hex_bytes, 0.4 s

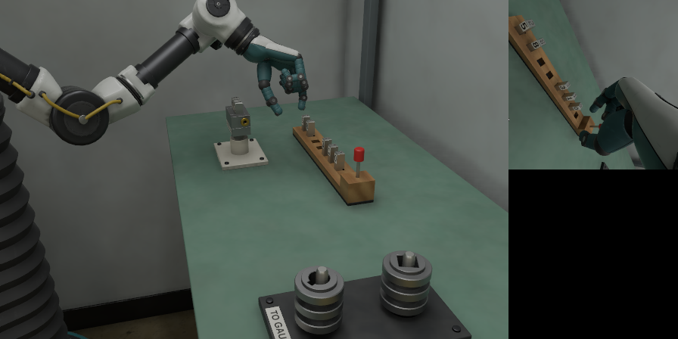R 55 307 882, 21 88 -42, 93 -5 37, 20, tips 16 23 124, 16 71 126, 6 44 74, -10 40 66, -21 39 60. Base. Camera 452, -2 45 89, 100 4 0

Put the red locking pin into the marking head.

4AD9BAA6E7825DC6A6CC1800800800800800800800800800800800800800800800800800800
